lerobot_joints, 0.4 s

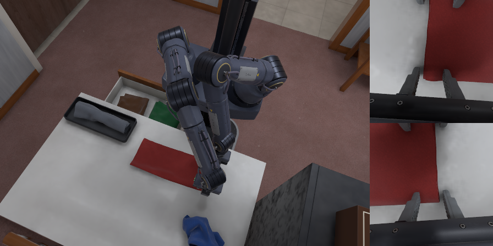R joints -31 84 3 59 -25 56 -133, 489 122 814, -7 -6 -100, -6 100 -5, 41. L joints -47 72 -45 121 -88 -25 118, 369 115 814, 7 -4 -100, 6 -100 5, 41. Torso joints 590. Base. Camera 804 98 1940, -45 -13 -88, -36 93 5
{"right_j1.pos": -30.8, "right_j2.pos": 83.8, "right_j3.pos": 3.0, "right_j4.pos": 59.4, "right_j5.pos": -25.2, "right_j6.pos": 55.9, "right_j7.pos": -133.4, "right_grip.pos": 37, "left_j1.pos": -47.4, "left_j2.pos": 72.1, "left_j3.pos": -45.5, "left_j4.pos": 121.2, "left_j5.pos": -88.2, "left_j6.pos": -25.4, "left_j7.pos": 117.9, "left_grip.pos": 37, "t1.pos": 589.9, "forward.pos": 0.0, "left.pos": 0.0, "turn_left.pos": 0.0}

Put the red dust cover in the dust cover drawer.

{"right_j1.pos": -30.4, "right_j2.pos": 83.4, "right_j3.pos": 2.9, "right_j4.pos": 60.3, "right_j5.pos": -25.3, "right_j6.pos": 55.2, "right_j7.pos": -133.6, "right_grip.pos": 28, "left_j1.pos": -47.7, "left_j2.pos": 72.3, "left_j3.pos": -44.9, "left_j4.pos": 121.2, "left_j5.pos": -86.8, "left_j6.pos": -24.8, "left_j7.pos": 117.4, "left_grip.pos": 29, "t1.pos": 589.5, "forward.pos": 0.0, "left.pos": 0.0, "turn_left.pos": 0.0}
